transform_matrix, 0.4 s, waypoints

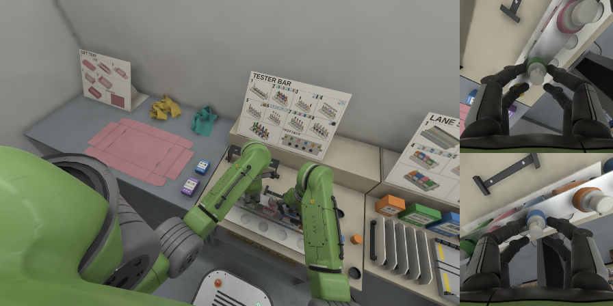R 425 -73 145, 0 1 -100, -38 -93 0, 30, tips 18 -23 147, 18 23 147, -18 21 146, -18 -21 146. L 433 95 146, 0 0 -100, -84 -54 0, 30, tips 18 23 147, 18 -23 147, -18 -20 147, -18 21 147. Base. Camera 100 30 848, 55 24 -80, 40 -92 0
right matrix: 0.926 -0.378 0.000 0.425 -0.378 -0.926 0.005 -0.073 -0.002 -0.005 -1.000 0.145; gripper: 0.030; thumb: 0.018 -0.023 0.147; index: 0.018 0.023 0.147; middle: -0.018 0.021 0.146; ring: -0.018 -0.021 0.146
left matrix: 0.539 -0.842 -0.002 0.433 -0.842 -0.539 -0.004 0.095 0.002 0.004 -1.000 0.146; gripper: 0.030; thumb: 0.018 0.023 0.147; index: 0.018 -0.023 0.147; middle: -0.018 -0.020 0.147; ring: -0.018 0.021 0.147
base: 0.000 0.000 0.000

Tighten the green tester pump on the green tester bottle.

right matrix: 0.419 -0.908 -0.002 0.435 -0.908 -0.419 0.004 -0.063 -0.005 0.000 -1.000 0.144; gripper: 0.010; thumb: 0.018 0.010 0.129; index: 0.018 -0.022 0.119; middle: -0.018 -0.022 0.120; ring: -0.018 0.022 0.120
left matrix: -0.179 -0.984 0.001 0.447 -0.984 0.179 -0.003 0.097 0.003 -0.002 -1.000 0.146; gripper: 0.011; thumb: 0.019 -0.006 0.134; index: 0.018 0.018 0.125; middle: -0.018 0.017 0.126; ring: -0.018 -0.017 0.126
